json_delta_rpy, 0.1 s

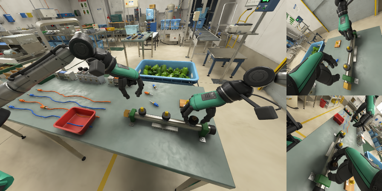R 454 -104 82, 0 -3 -100, 4 100 -3, 44, tips 14 17 124, 24 76 125, 6 76 125, -10 40 65, -22 40 57. L 457 154 173, 0 0 -100, -63 77 0, 26, tips 15 -27 125, 24 -67 125, 7 -68 125, -10 -40 66, -21 -39 60. Base. Head 15 29. Camera 183 23 424, 72 23 -65, 25 -97 -6

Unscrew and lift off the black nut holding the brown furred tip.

{"right": {"position": {"x": -0.4, "y": 0.7, "z": 0.5}, "rotation": {"roll": 0.1, "pitch": 0.2, "yaw": -8.1}}}
